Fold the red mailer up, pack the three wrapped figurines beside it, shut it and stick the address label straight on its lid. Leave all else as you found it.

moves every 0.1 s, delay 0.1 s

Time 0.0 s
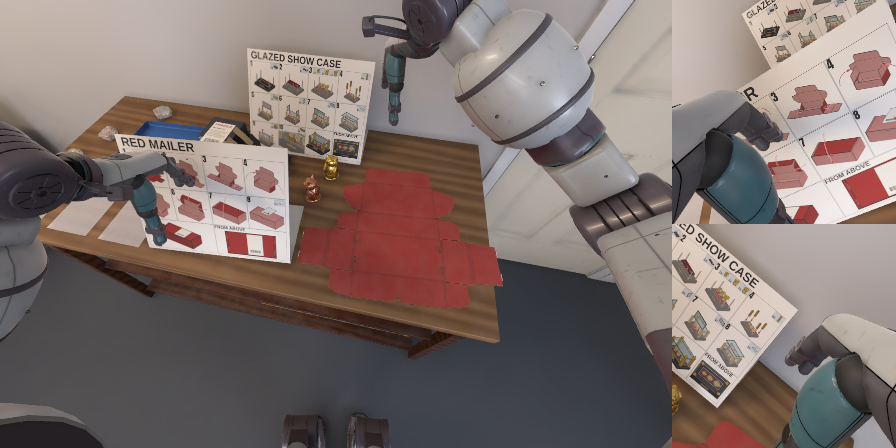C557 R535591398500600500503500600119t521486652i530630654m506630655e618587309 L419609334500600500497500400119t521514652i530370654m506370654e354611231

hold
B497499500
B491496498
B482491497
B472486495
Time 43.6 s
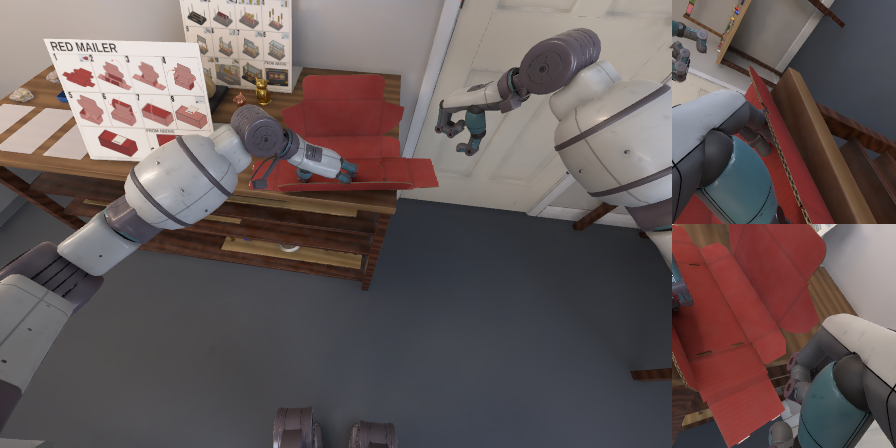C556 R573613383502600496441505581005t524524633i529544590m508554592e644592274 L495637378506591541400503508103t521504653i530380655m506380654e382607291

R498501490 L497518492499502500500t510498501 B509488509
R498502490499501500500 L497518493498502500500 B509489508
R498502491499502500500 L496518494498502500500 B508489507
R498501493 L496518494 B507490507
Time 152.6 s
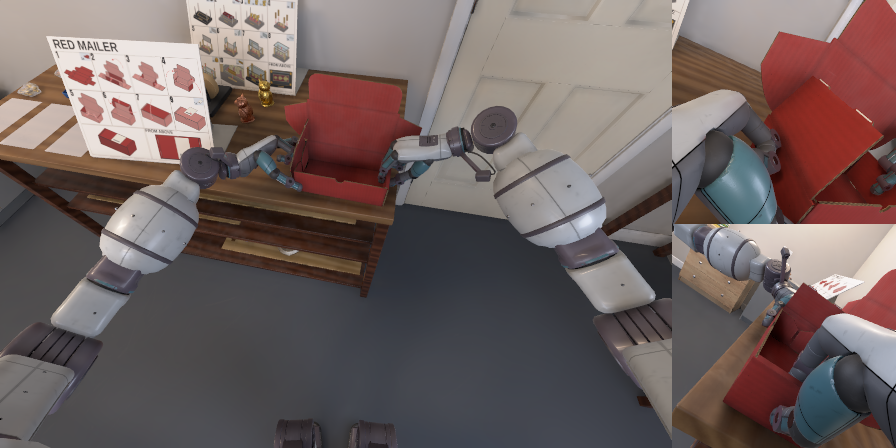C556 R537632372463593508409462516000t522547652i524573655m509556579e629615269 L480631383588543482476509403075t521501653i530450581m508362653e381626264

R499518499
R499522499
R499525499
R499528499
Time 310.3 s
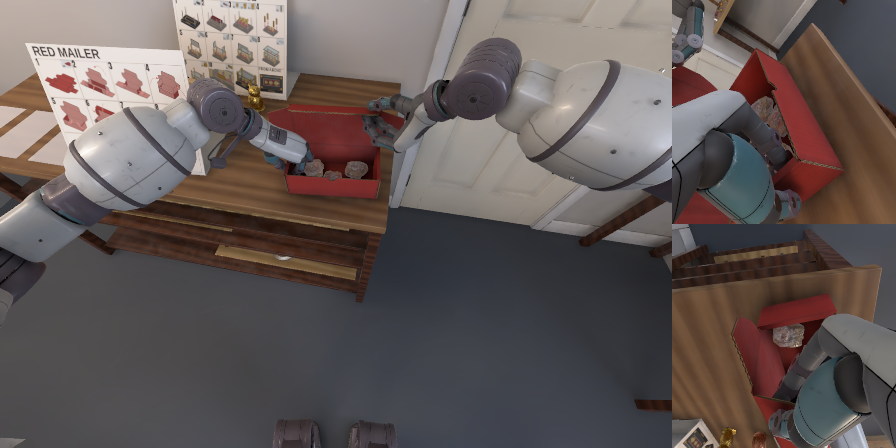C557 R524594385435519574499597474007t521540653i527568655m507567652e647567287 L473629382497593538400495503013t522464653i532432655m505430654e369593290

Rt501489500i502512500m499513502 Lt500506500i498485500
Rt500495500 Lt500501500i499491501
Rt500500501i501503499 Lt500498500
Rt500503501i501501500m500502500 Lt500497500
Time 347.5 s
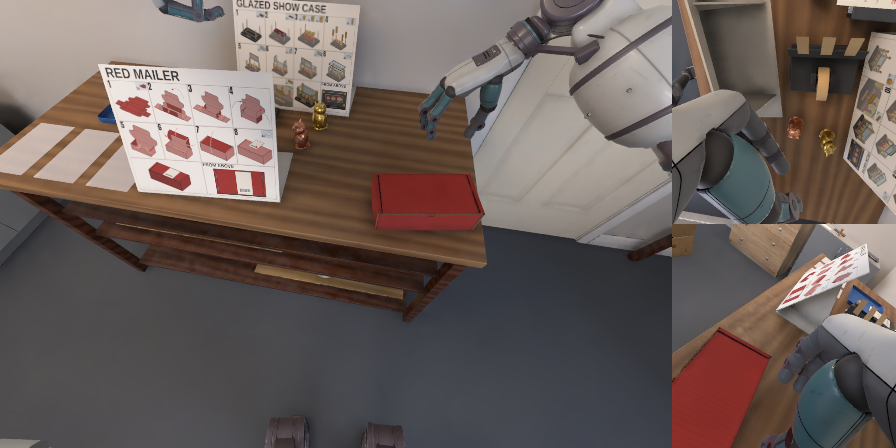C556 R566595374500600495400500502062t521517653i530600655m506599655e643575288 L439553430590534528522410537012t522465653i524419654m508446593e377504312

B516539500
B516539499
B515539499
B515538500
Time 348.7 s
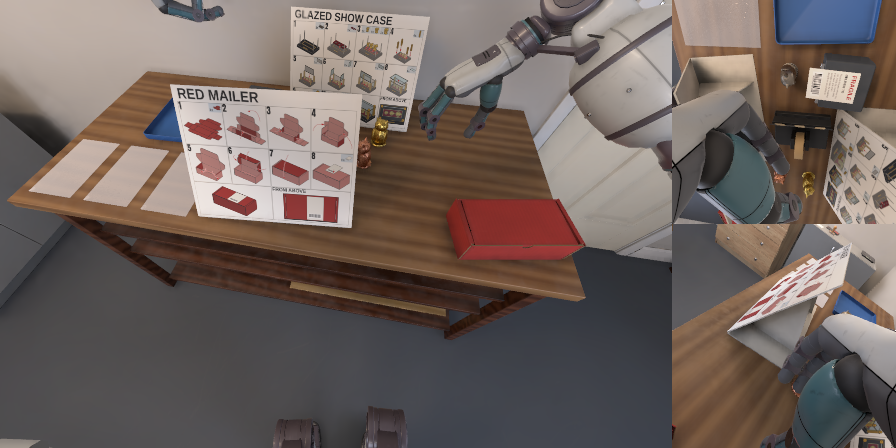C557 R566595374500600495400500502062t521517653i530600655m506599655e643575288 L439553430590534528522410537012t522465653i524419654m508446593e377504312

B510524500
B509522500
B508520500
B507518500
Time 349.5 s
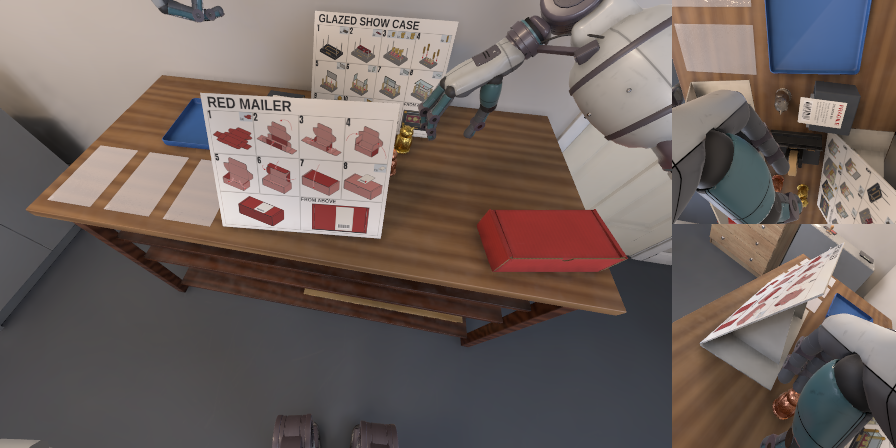C557 R566595374500600495400500502062t521517653i530600655m506599655e643575288 L439553430590534528522410537012t522465653i524419654m508446593e378504312

B501504499
hold
hold
hold
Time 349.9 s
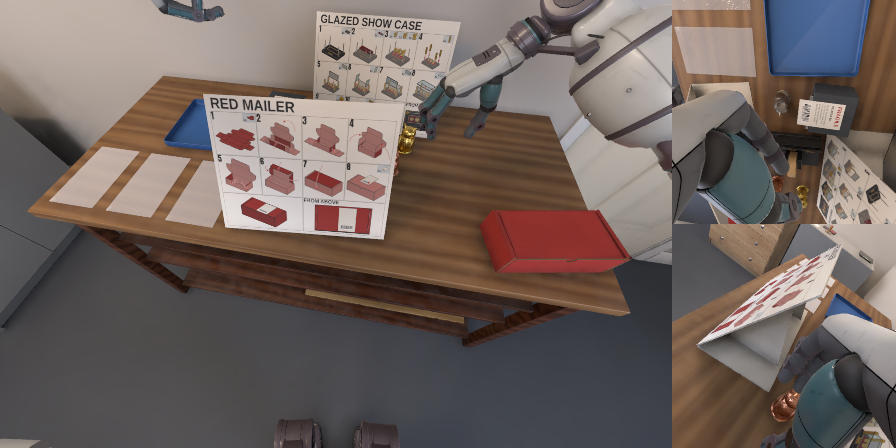C557 R566595374500600495400500502062t521517653i530600655m506599655e643575288 L439553430590534528522410537012t522465653i524419654m508446593e377504312

hold
hold
L499508499
L500518498
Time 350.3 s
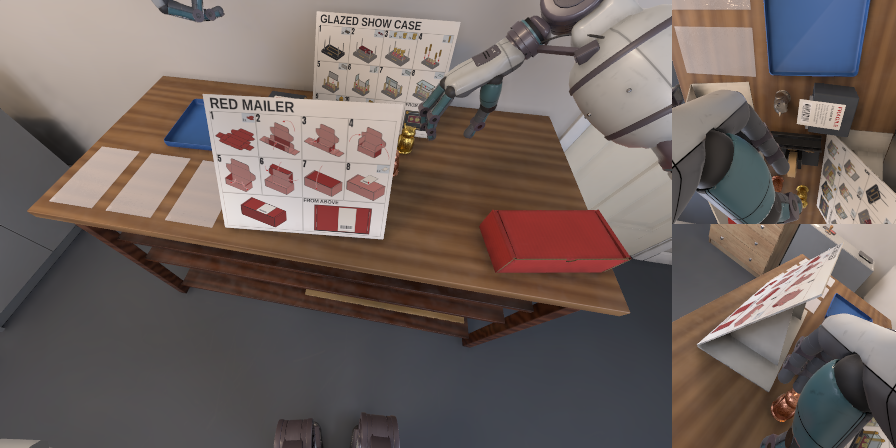C557 R566595374500600495400500502062t521517653i530600655m506599655e643575288 L439554430590534528522410537012t522465653i524419654m508446593e377504312

L499533497
L498543495500499500500
L498552494e491518498
L498553494e493517498
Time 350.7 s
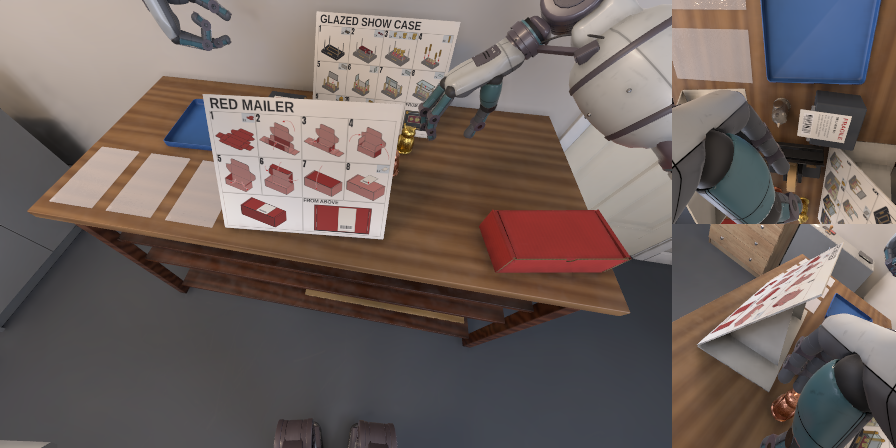C557 R566595374500600495400500502062t521517653i530600655m506599655e643575288 L438571428589534529522410538012t522465653i524419654m508446593e374511311

L498555494500499500500e494520500
L499554494
L499552494500499500500
L499548495
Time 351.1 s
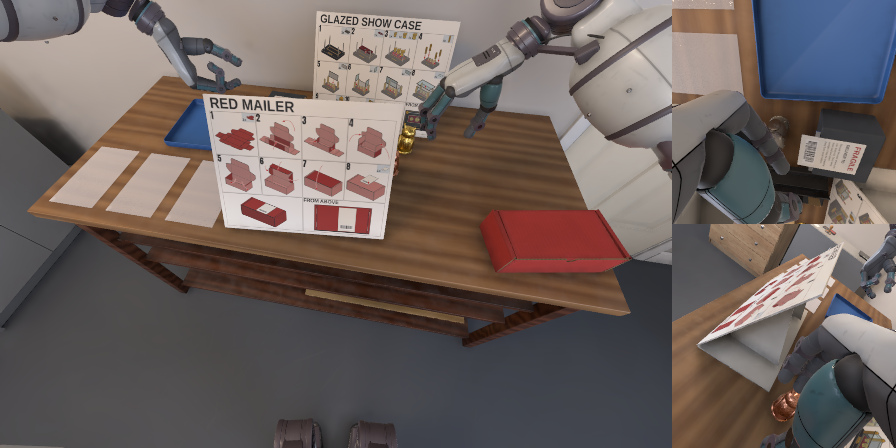C557 R566595374500600495400500502062t521517653i530600655m506599655e643575288 L438595426589534530522410538012t522465653i524419654m508446593e371521311

L499542495e499517501
L499536495e500513501
L499531496500499500500e500512501
L499528497
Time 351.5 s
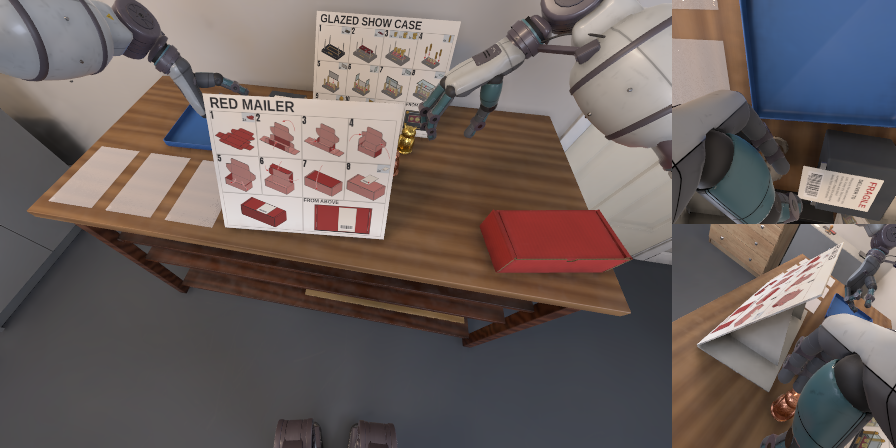C557 R566595374500600495400500502062t521517653i530600655m506599655e643575288 L437611424589533530521410538012t522465653i524419654m508446593e371528312

L499521497
L500514498
L500506499
hold
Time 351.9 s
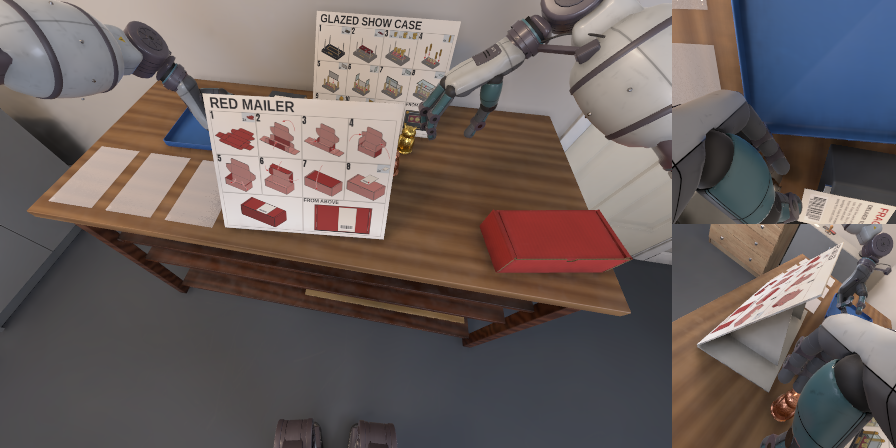C557 R566595374500600495400500502062t521517653i530600655m506599655e643575288 L437618423589534531521410538012t522465653i524419654m508446593e371531312

hold
hold
L502503502
L505506503
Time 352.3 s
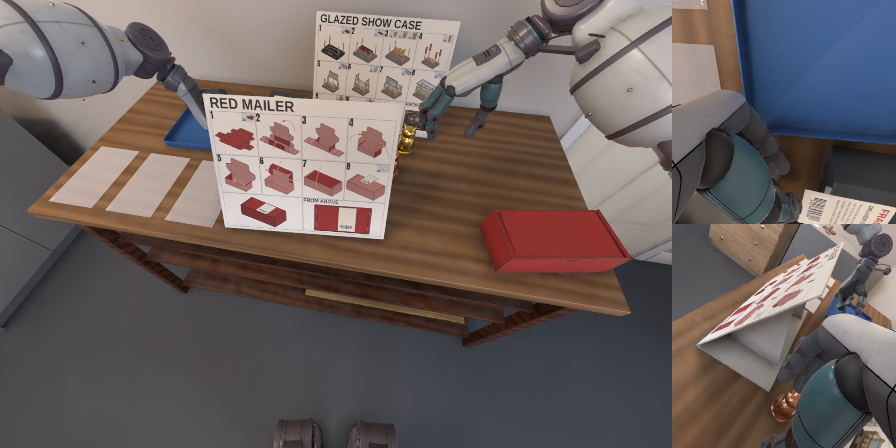C557 R566595374500600495400500502062t521517653i530600655m506599655e643575288 L437618423589534531521410538012t522465653i524419654m508446593e372531313

L510509504
L513510505
L513509505
L511507505
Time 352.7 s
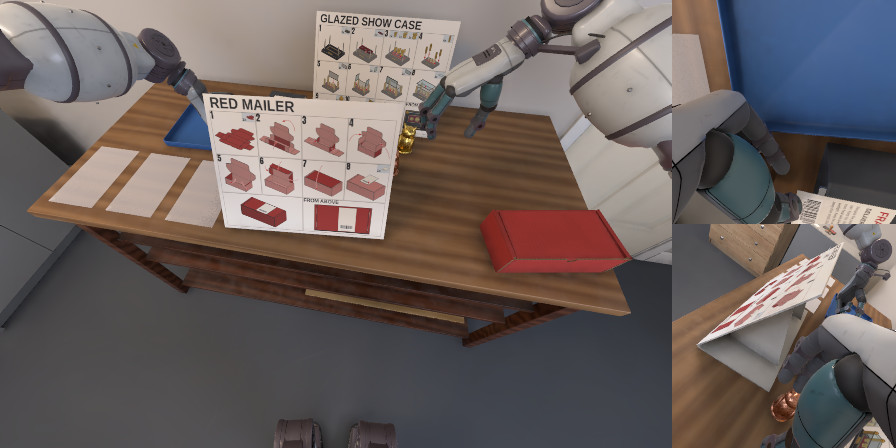C557 R566595374500600495400500502062t521517653i530600655m506599655e643575288 L442622425589534531521410538012t522465653i524419654m508446593e375534316

L511503505
L511501505
L511500505
L510501505
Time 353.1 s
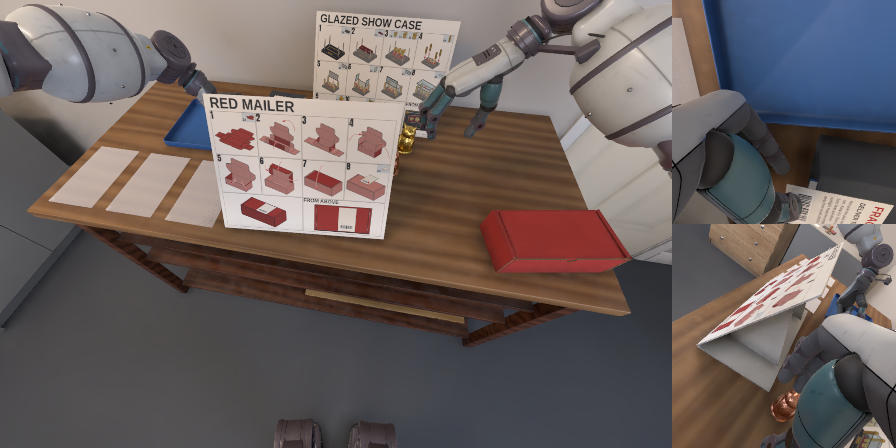C557 R566595374500600495400500502062t521517653i530600655m506599655e643575288 L447623427589534531521410538012t522465653i524419654m508446593e379535318

L508501504
L506501502
L503500501
hold
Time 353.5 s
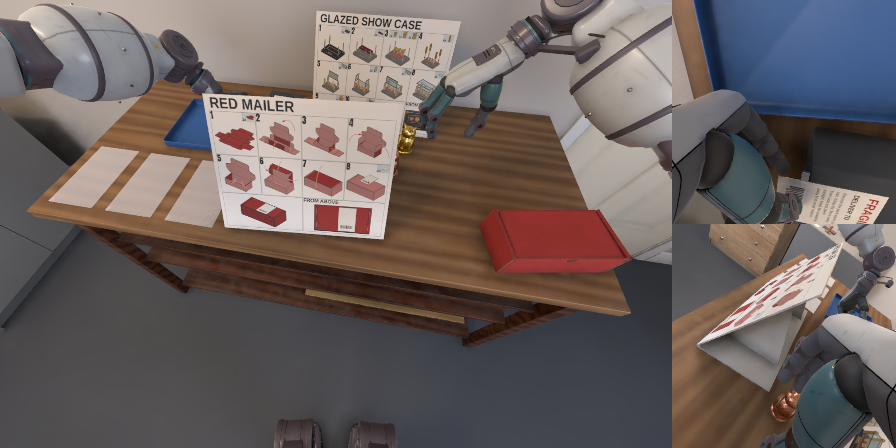C557 R566595374500600495400500502062t521517653i530600655m506599655e643575288 L450623429589534531521410538012t522465653i524419654m508446593e380535320

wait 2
Lt500496500i500502501
Lt500494500i500503501
Li500504500
Lt500495500i501507500
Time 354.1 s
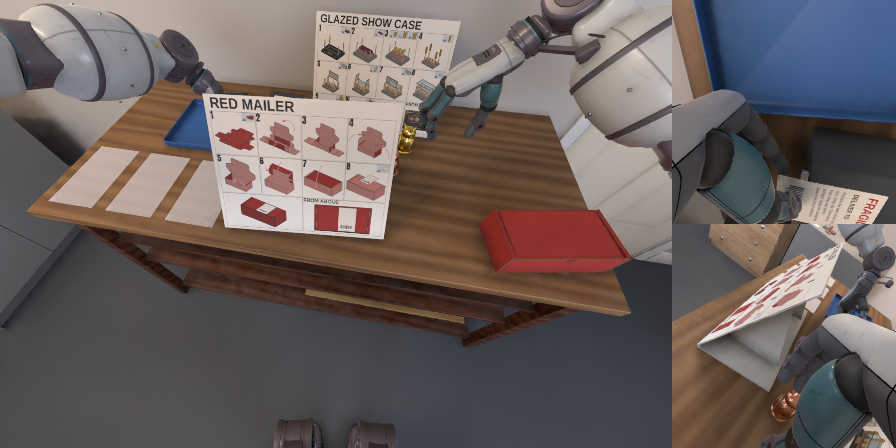C557 R566595374500600495400500502062t521517653i530600655m506599655e643575288 L450623429589534531521410538007t522461654i524421655m508446593e380535320

Lt500495500i501507500
Lt499495500
Lt499495500i500507500
Lt499500500i500506500
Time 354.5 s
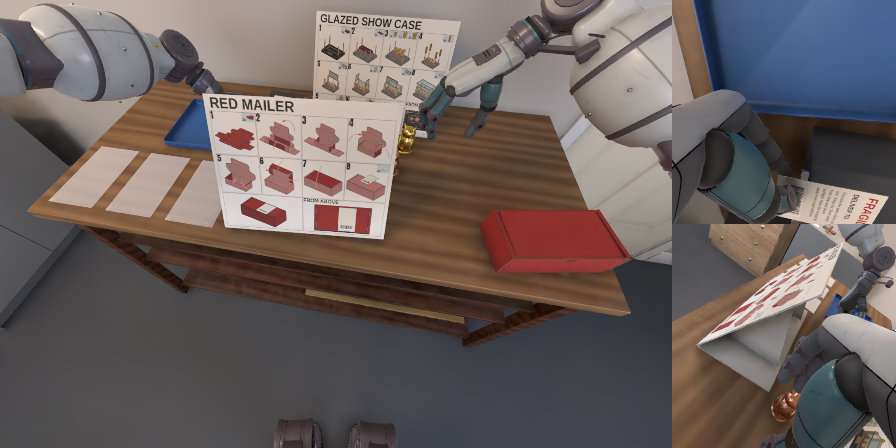C557 R566595374500600495400500502062t521517653i530600655m506599655e643575288 L450623429589534531521410538000t521456654i524428655m508446593e380535320

Lt500501499i501507499
Lt501495498i501504498m500500499
Lt501492498i501504498m500501496
hold
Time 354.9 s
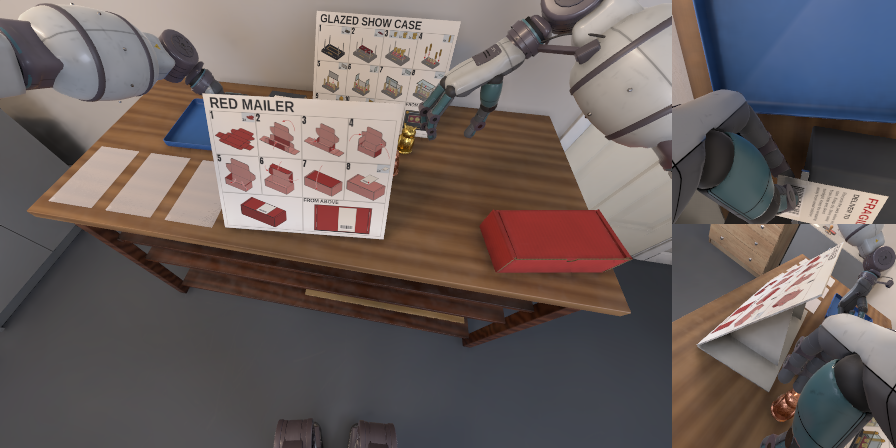C557 R566595374500600495400500502062t521517653i530600655m506599655e643575288 L450623429589534531521410538000t521455653i525436654m508446593e380535320

Lm500500496
Lm500500496
Lm500500496
Lm500500496
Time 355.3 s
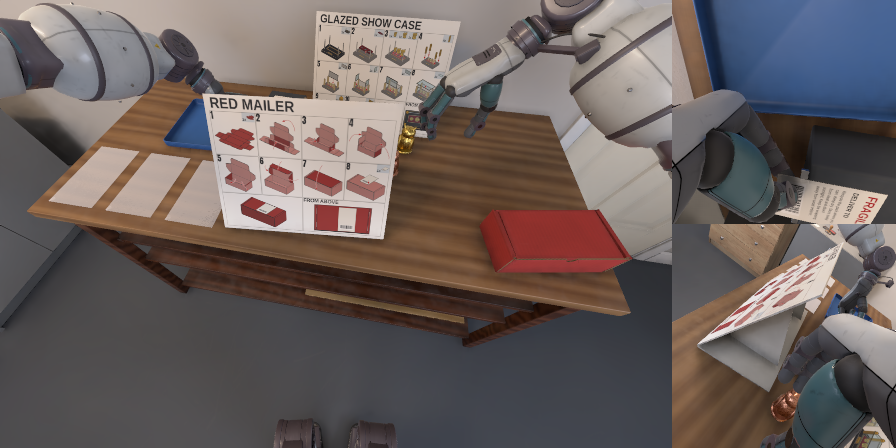C557 R566595374500600495400500502062t521517653i530600655m506599655e643575288 L450623429589534531521410538000t521454653i525436654m508446587e380535320

Lm500500496
Lm501500496
Lm500499497
hold
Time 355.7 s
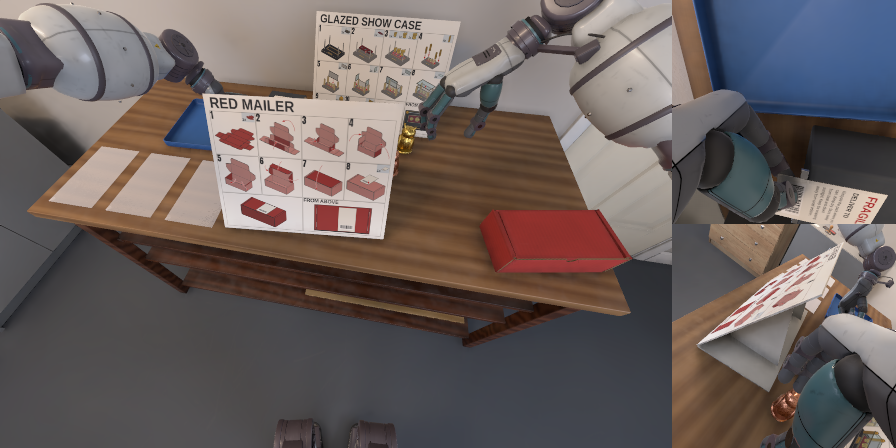C557 R566595374500600495400500502062t521517653i530600655m506599655e643575288 L450623429589534531521410538000t521454653i525436654m509446582e380535320

Lm500499499
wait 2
L500500499
L499499498
L499497497
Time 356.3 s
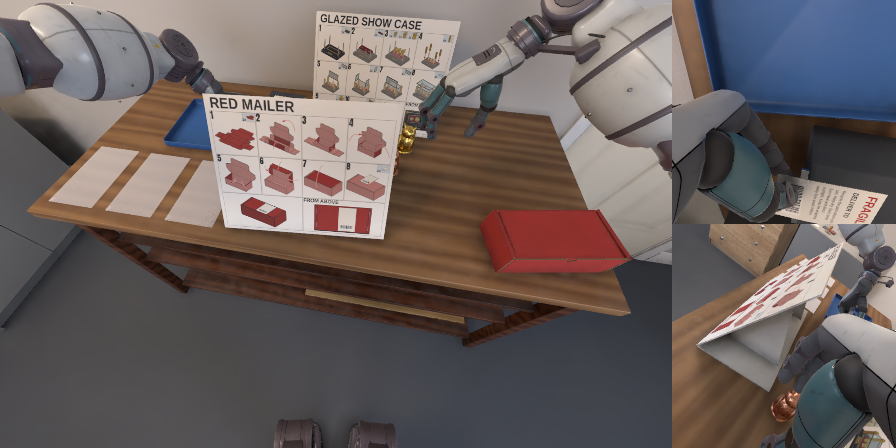C557 R566595374500600495400500502062t521517653i530600655m506599655e643575288 L450623429589534531521410538000t521453653i525435654m509445581e380535319

L498496495t500494498i500502499
L497494494
L496493493i500502499e495491496
L497490495t500498500i500502500m500500501
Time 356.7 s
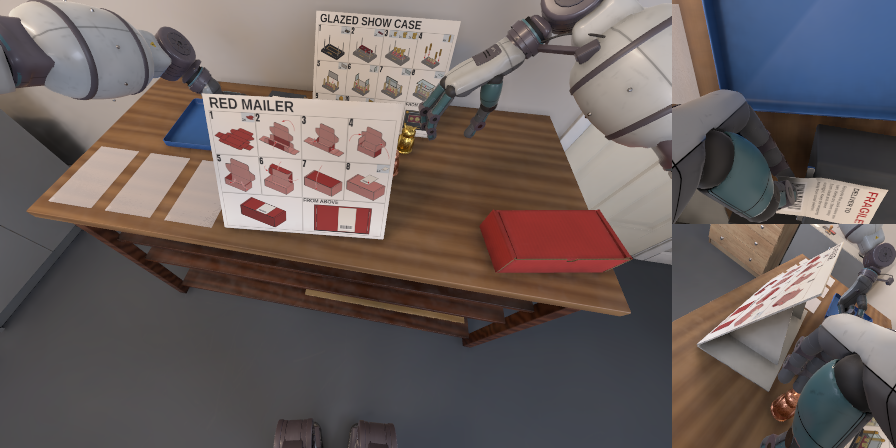C557 R566595374500600495400500502062t521517653i530600655m506599655e643575288 L449621427589534531521410538000t521452652i525435654m509445581e378533318

L498491495i500501500m500500502
L497491495m500500503
L496489495
L496486495t501498499m500500502
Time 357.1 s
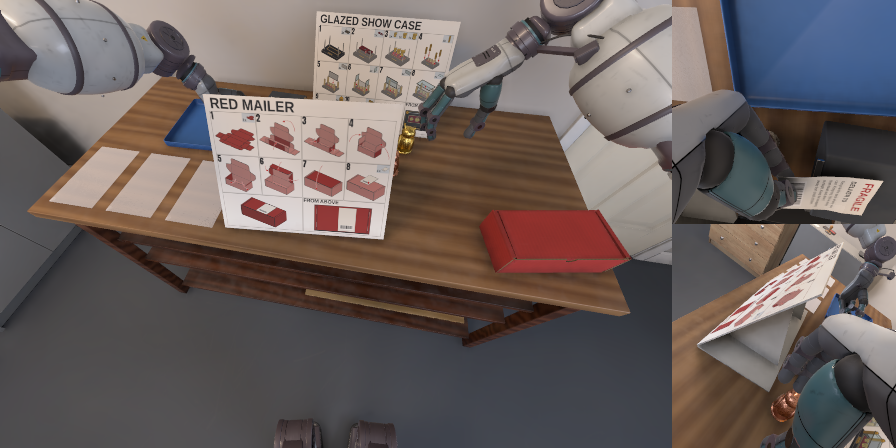C557 R566596374500600495400500502062t521517653i530600655m506599655e643575288 L447616424589534531521410538000t521452653i525434654m509445584e375530315

L497485494
L497481495
L496478497
L497474498
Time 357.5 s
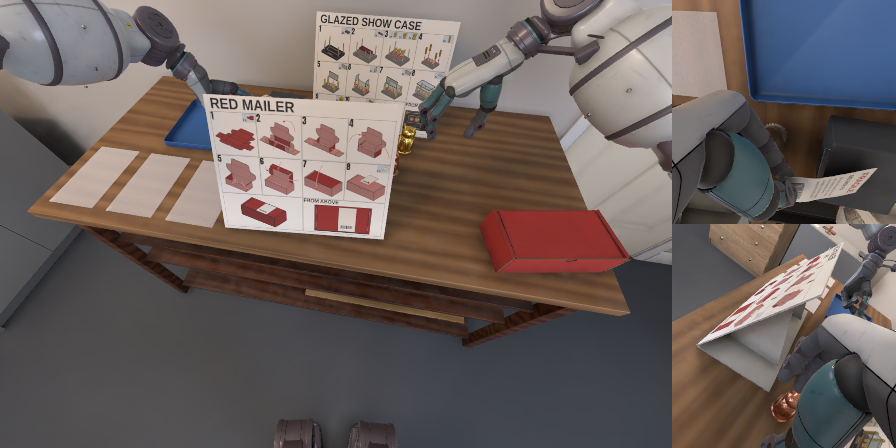C557 R566595374500600495400500502062t521517653i530600655m506599655e643575288 L446608422589534531521410538000t521452653i525435654m509445585e372525313

L498470499e496483494
L499466499e498481495
L499463499e498481495
L499460500
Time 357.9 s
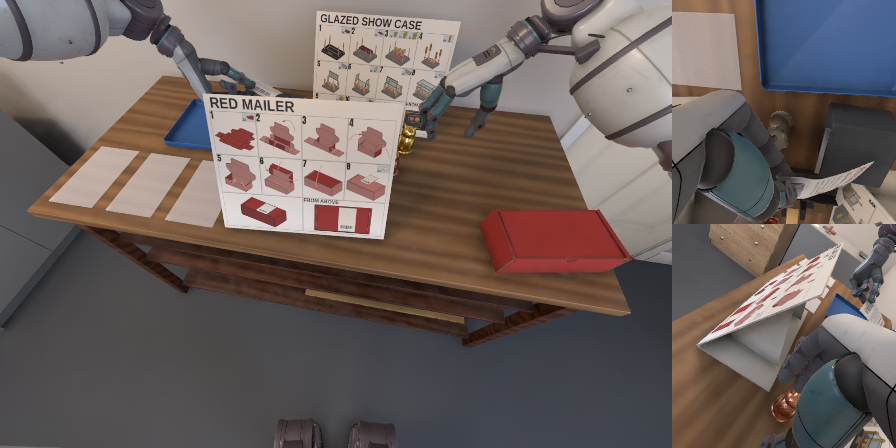C557 R566595374500600495400500502062t521517653i530600655m506599655e643575288 L445594422589534531521410538000t521452653i525435654m509445585e370518310

L499458500
L500458500
L501457501e501481495
L501457501e503479496
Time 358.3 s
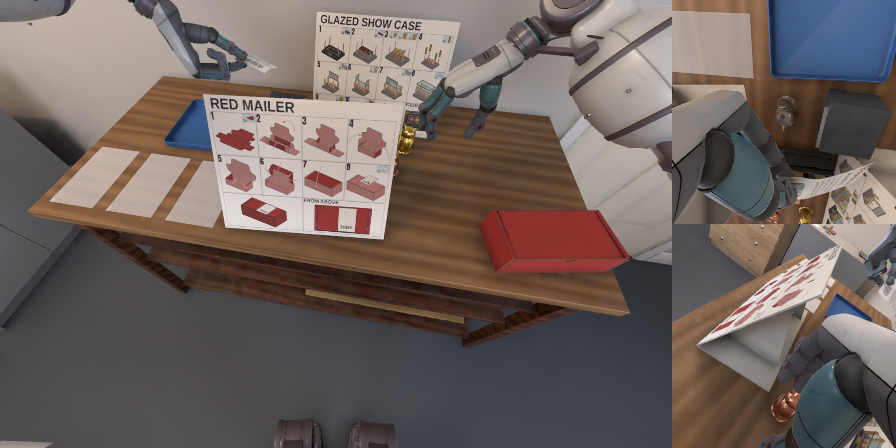C557 R566595374500600495400500502062t521517653i530600655m506599655e643575288 L445575422589534531521410538000t521452653i525435654m509445585e370510307

L501457500
L500459500
L499464500
L500472501
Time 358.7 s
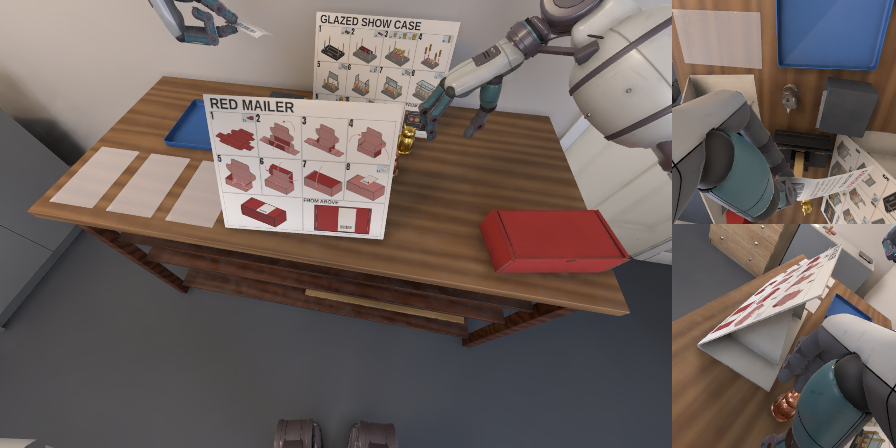C557 R566595374500600495400500502062t521517653i530600655m506599655e643575288 L445558422589534531521410538000t521452653i525435654m509445585e371503306

L501482501
L500493500
hold
L500500500
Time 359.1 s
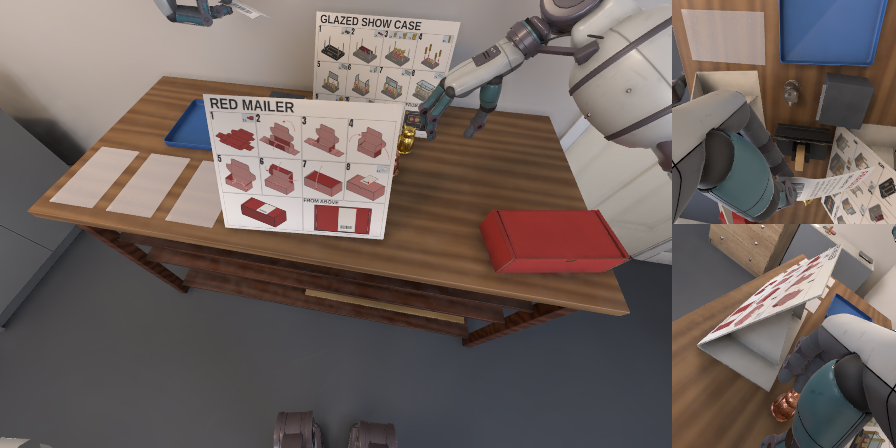C557 R566596374500600495400500502062t521517653i530600655m506599655e643575288 L445553422589534531521410538000t521452653i525435654m509445585e371502306

hold
hold
B499498500
B498495500
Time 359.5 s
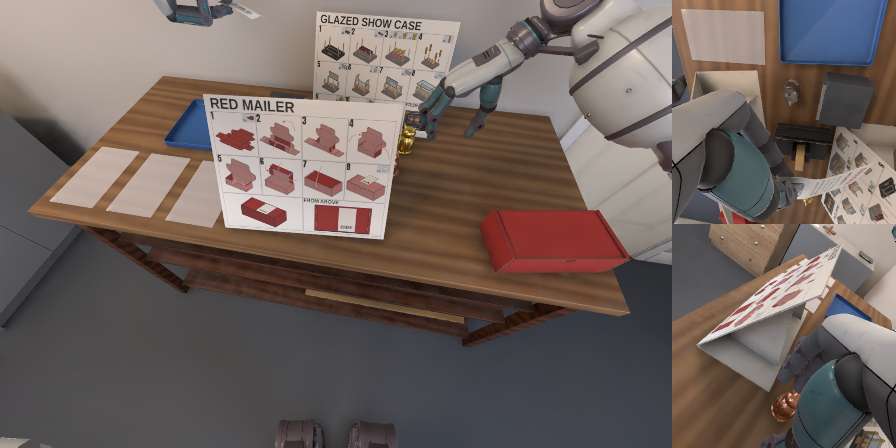C557 R566595374500600495400500502062t521517653i530600655m506599655e643575288 L445553422589534531521410538000t521452653i525435654m509445585e371502306

B496492500
B495489500
B494486500
B492483500
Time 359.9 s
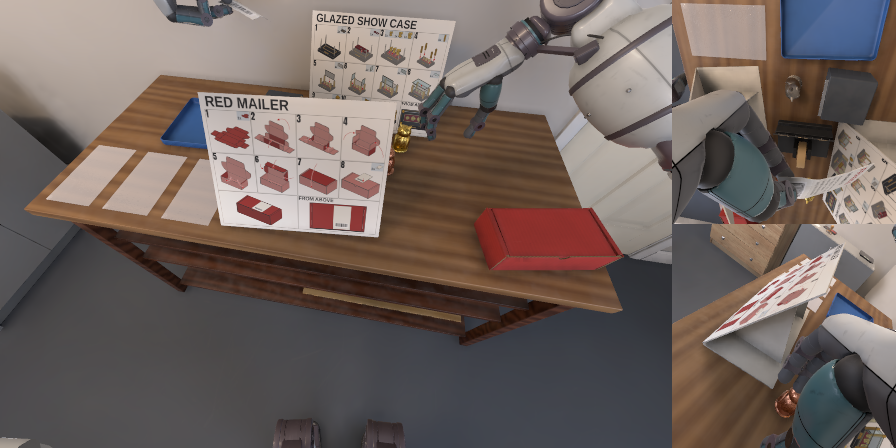C557 R566595374500600495400500502062t521517653i530600655m506599655e643575288 L445553422589533531521410538000t521452653i525435654m509445585e371502306

B491480500
B490477500
B488474500
B487472500
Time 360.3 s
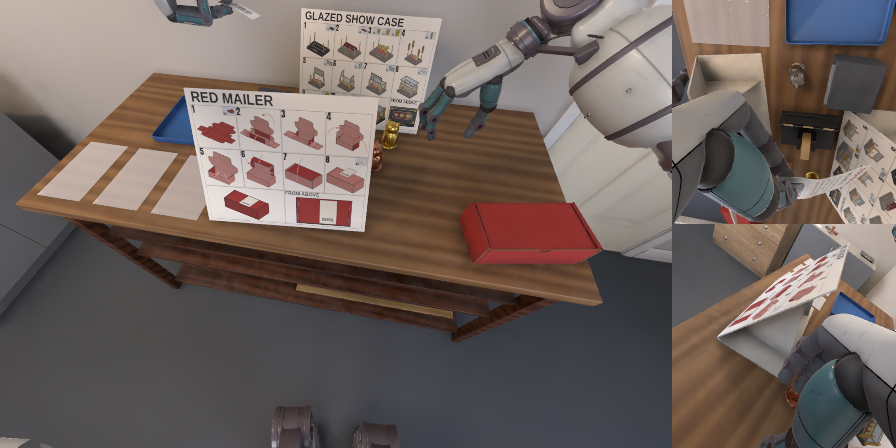C557 R566596374500600495400500502062t521517653i530600655m506599655e643575288 L445553422589534531521410538000t521452653i525435654m509445585e371502306

B486470500
L500499500 B486468500
B485466501
B484464501
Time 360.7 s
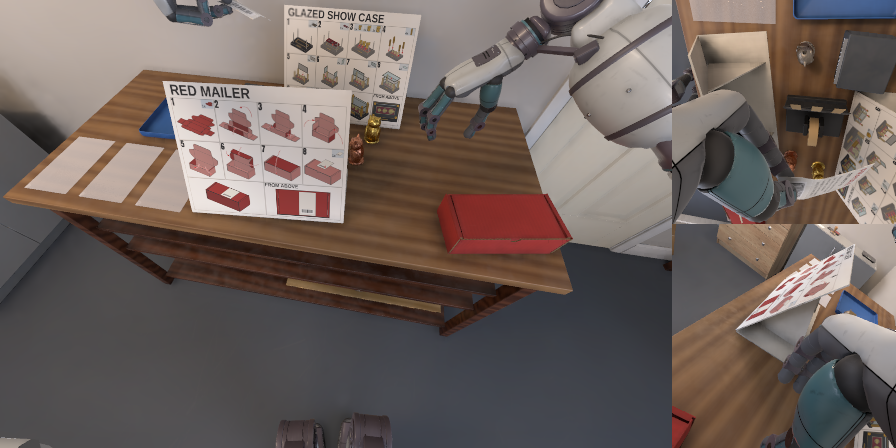C557 R566595374500600495400500502062t521517653i530600655m506599655e643575288 L445553422589534531521410538000t521452653i525435654m509445585e371502306

B483463500
B483462500
B482462500
B482461500
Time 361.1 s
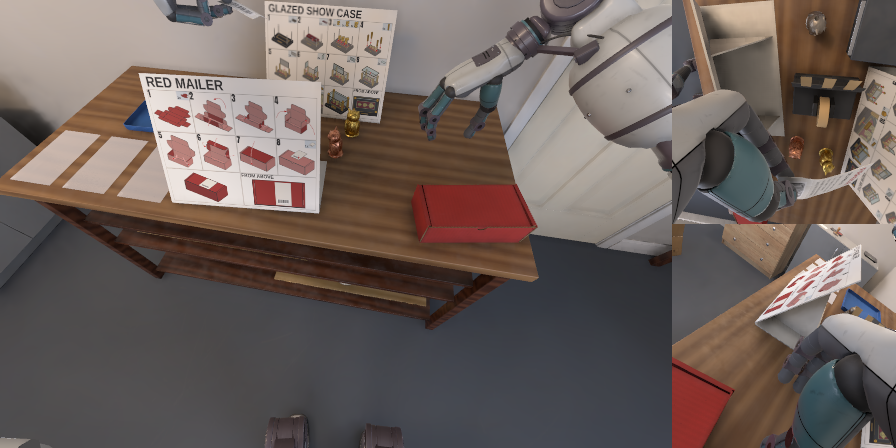C557 R566595374500600495400500502062t521517653i530600655m506599655e643575288 L445553422589534531521410538000t521452653i525435654m509445585e371502306

B482461500
B483461500
B483461500
B483462500
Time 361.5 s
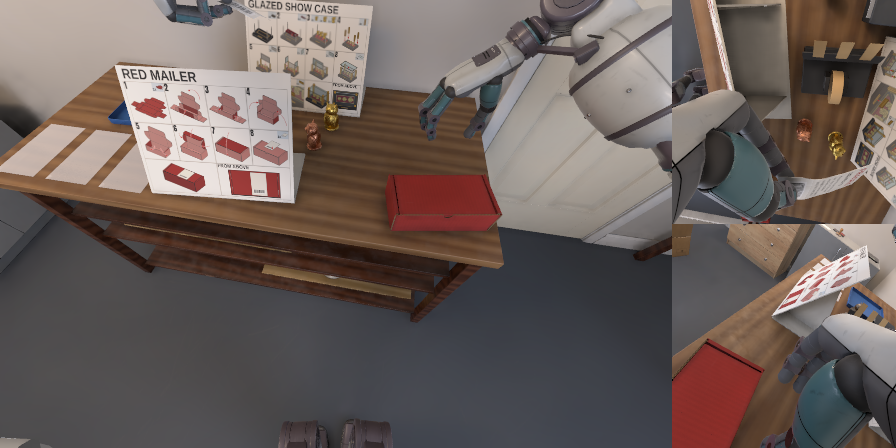C557 R566595374500600495400500502062t521517653i530600655m506599655e643575288 L445553422589534531521410538000t521452653i525435654m509445585e371502306

B483463501
B483464501
B484465500
B485467500
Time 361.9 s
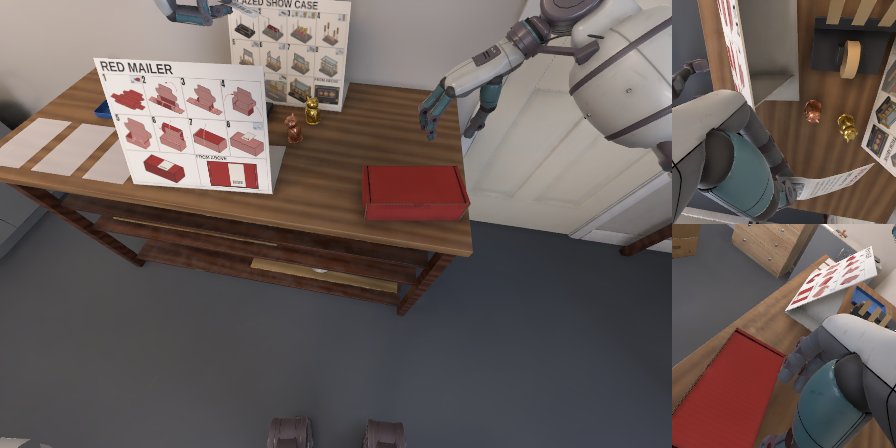C556 R566595374500600495400500502062t521517653i530600655m506599655e643575288 L445553422589534531521410538000t521452653i525435654m509445585e371502306

B486468500
B487470500
B488473500
B489476500
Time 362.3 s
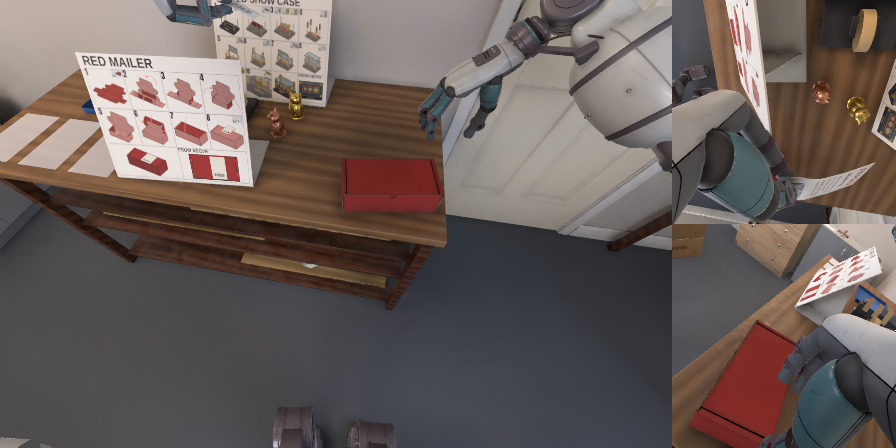C557 R566596374500600495400500502062t521517653i530600655m506599655e643575288 L445553422589534531521410538000t521452653i525435654m509445585e371502306

B490479500
B491481500
B492484500
B494487500
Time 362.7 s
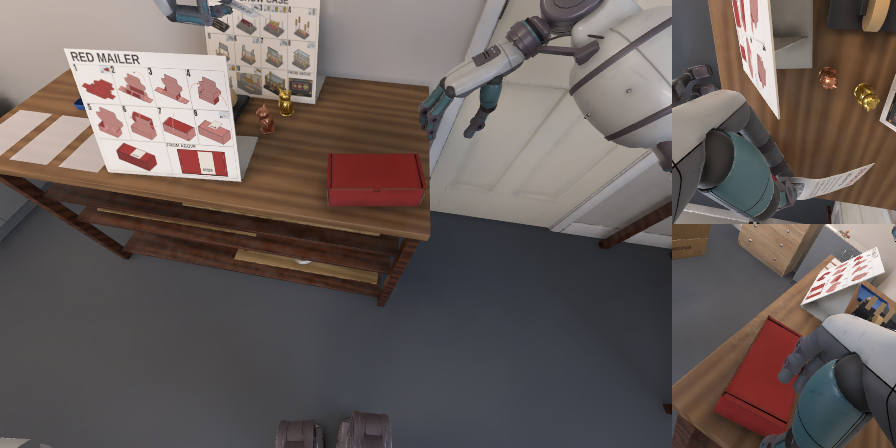C557 R566595374500600495400500502062t521517653i530600655m506599655e643575288 L445553422589534531521410538000t521452653i525435654m509445585e371502306

B496490500
B497493500
hold
hold
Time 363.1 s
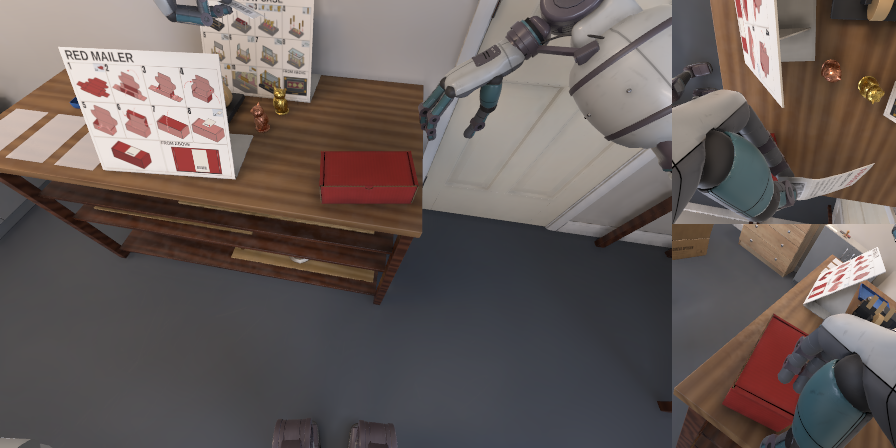C557 R566596374500600495400500502062t521517653i530600655m506599655e643575288 L445553422589534531521410538000t521452653i525435654m509445585e371502306

hold
hold
hold
hold
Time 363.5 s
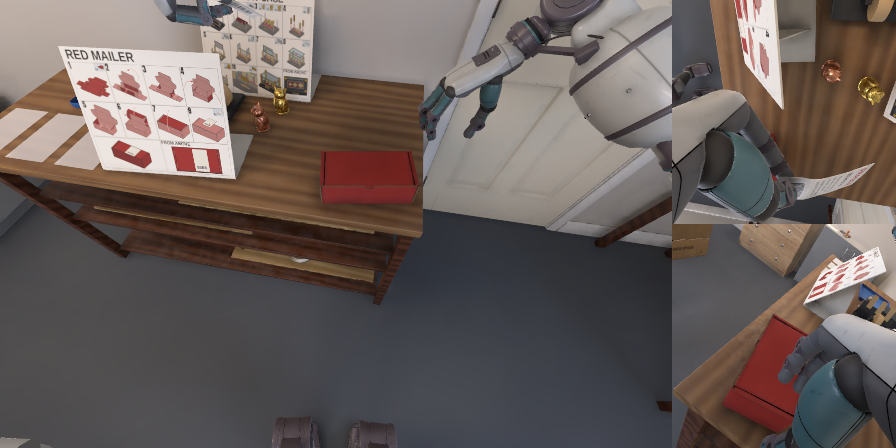C557 R566595374500600495400500502062t521517653i530600655m506599655e643575288 L445553422589534531521410538000t521452653i525435654m509445585e371502306

R496501501t500502500i499498500m500497500 L505501497
R491502503t500506500i499494500m500494500 L510502493499499499500
R485504505t500509500i500491500m500491500 L516503488499498498500
R479505507t500511500i500489500m500490500 L523504483499498498500
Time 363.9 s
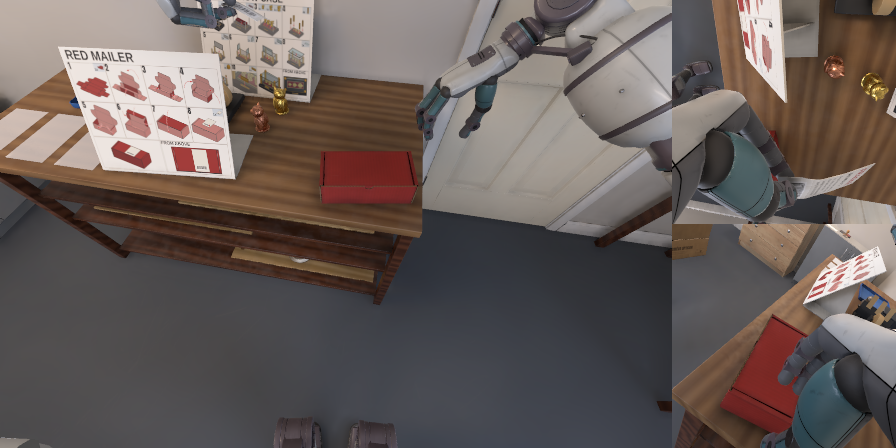C557 R562596375500600495400500502052t521522653i530594655m506593655e641576290 L449554419589533532519410539000t521452653i525435654m509445585e370502304

R473506509t500510500i500489500m500494500 L530505478498498498500
R470507510t500508500i500495500m500494500 L534506475497497497500e495495493
R473507510t500502500i500496500m500496500 L536508474497497497500e496494493
R477506508t500499500i500499500m500499500 L536507473498497497500e496496494
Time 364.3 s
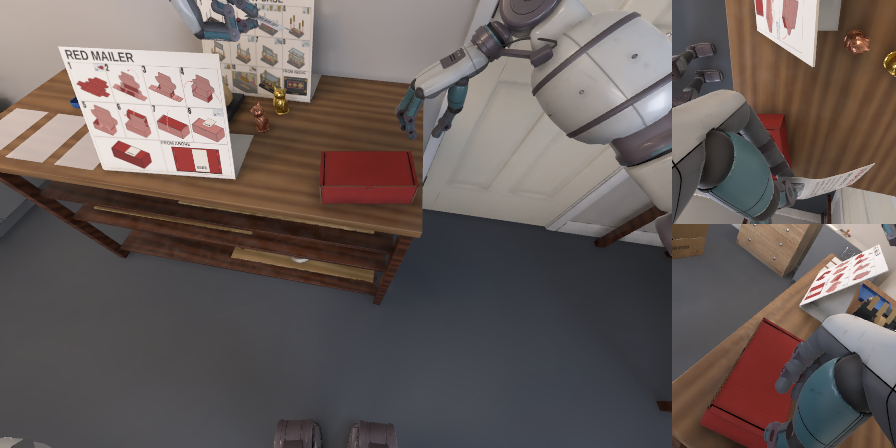C557 R550599380500600495400500502033t521531653i530585655m506585655e634578297 L464556409589530535514411543000t521452653i525435654m509445585e367500302

R483504506t500502499i500495499m500498499 L536507473498497497500t500499500i500503499e497498496
R489502503t500501500i500499500m500499500 L536507473497498496500t500498500
R495501501i500499500m500499500 L536508473497498496500m500500499e497507500
R499501501t500504500i500498500m500498500 L535510474497497497500i501503499e498509502
